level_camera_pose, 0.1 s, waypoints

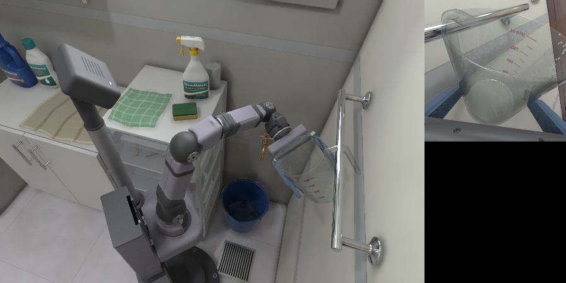R 307 686 413, 49 22 -84, -80 49 -34, 128. Camera 1950, 0 77 64, 100 1 0
R577672353549522416420549466128

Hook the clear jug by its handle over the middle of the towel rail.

R577671353
